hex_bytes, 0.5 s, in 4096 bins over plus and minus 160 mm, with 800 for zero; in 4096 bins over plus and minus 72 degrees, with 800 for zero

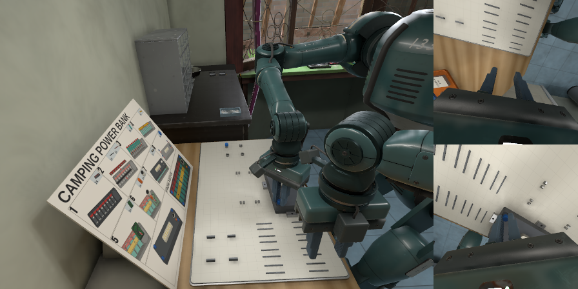R 140 446 451, 0 100 0, -72 0 70, 11. L 163 362 246, 0 100 1, 100 0 2, 37. Base. Camera 499, -3 52 85, 100 5 0

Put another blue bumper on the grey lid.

7FC800814800800800C3A800800800800800800A9F800800800
